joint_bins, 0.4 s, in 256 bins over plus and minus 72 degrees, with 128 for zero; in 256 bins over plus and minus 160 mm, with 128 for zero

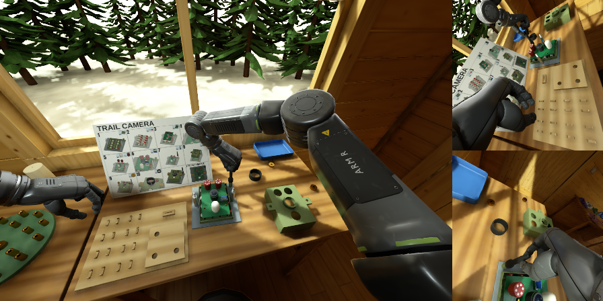R joints 104 8 -119 68 105 -107 168, 498 -130 114, 0 0 -100, -42 -91 0, 0, tips 16 38 123, 16 58 125, 7 45 63, -10 43 56, -22 42 51. L joints 93 83 -86 119 108 -60 -27, 378 290 172, 0 0 -100, -51 86 0, 13, tips 15 -33 125, 24 -61 126, 7 -61 126, -10 -41 66, -22 -39 59. Torso joints 294. Base. Camera 94 -16 566, 74 -17 -65, -22 -98 1

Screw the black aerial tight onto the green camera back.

129 126 124 124 136 129 132 0 128 128 128 128 128 128 128 128 128 128 128 128 128 128 128 128 128 128 128 128 128 128 32 128 128 128 128 128 128 128 128 128 128 128 128 128 128 128 127 128 128 128
